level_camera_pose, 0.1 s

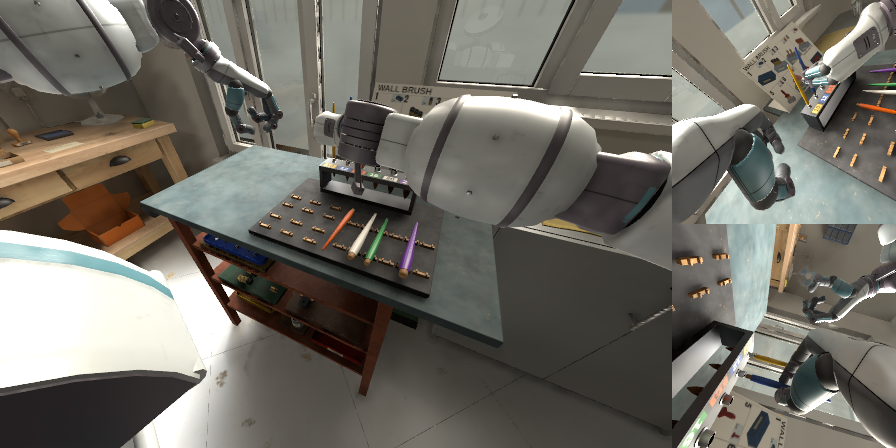R 32 196 599, 42 31 86, -88 -9 46, 0, tips 22 44 153, 24 72 154, 9 55 83. L -206 200 621, 0 100 -1, -83 -1 -56, 9, tips 24 -37 133, 27 -78 135, 9 -54 93. Camera 387, 0 64 77, 100 0 0
R508549400542531586412491546000t500500500i500500500m500500500 L448550405500600499417499444009t500500500i500500500m500500500

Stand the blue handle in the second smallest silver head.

R508550399t501503499i500496499
